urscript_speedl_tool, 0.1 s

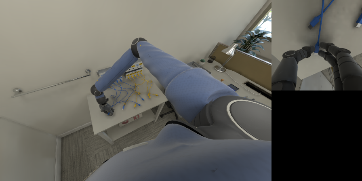R -283 882 408, 0 100 -1, 99 0 -16, 10, tips 0 -16 175, 15 17 177, -15 15 177. Base. Head -27 51. Camera 921, 0 78 63, 100 0 0

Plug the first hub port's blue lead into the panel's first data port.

speedl(in_tool([0.000, 0.000, 0.000, 0.00, 0.00, 0.00]), a=5)
rq_move(255)
set_thumb([0.000, 0.000, 0.000])
set_index([0.000, 0.000, 0.000])
set_middle([0.000, 0.000, 0.000])
set_base([0.000, 0.000, 0.00])
set_head([0.00, 0.00])
